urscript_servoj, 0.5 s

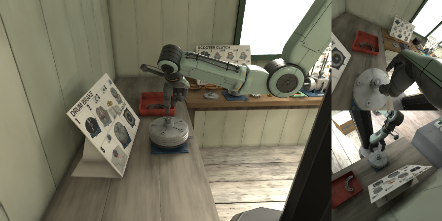R joints 24 16 89 -39 -106 99, 479 -322 187, 10 -8 -99, -66 -75 0, 32, tips 18 21 148, 20 93 149, 8 52 87, -13 48 78. Torso joints 811. Camera 729 441 575, -25 -85 -45, -96 29 0
servoj([0.4201, 0.2713, 1.5536, -0.6778, -1.8512, 1.7359])
rq_move(184)
set_thumb([0.018, 0.021, 0.148])
set_index([0.020, 0.093, 0.149])
set_middle([0.008, 0.052, 0.087])
set_ring([-0.013, 0.048, 0.078])
set_torso([0.811])

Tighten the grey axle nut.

servoj([0.3163, -0.0321, 1.9346, -0.8283, -1.6152, 2.0213])
rq_move(170)
set_thumb([0.019, 0.016, 0.148])
set_index([0.020, 0.096, 0.150])
set_middle([0.008, 0.052, 0.090])
set_ring([-0.013, 0.048, 0.080])
